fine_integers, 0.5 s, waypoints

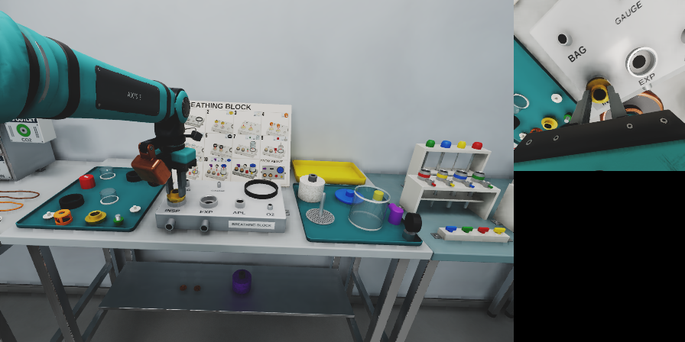R 574 -232 89, 0 0 -100, -62 -79 0, 29. Camera -76 -241 436, 86 -29 -41, -30 -95 4
57411,-23214,8924,-29664,10273,52,2893

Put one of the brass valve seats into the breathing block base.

57380,-23126,7014,-29615,10397,28,0
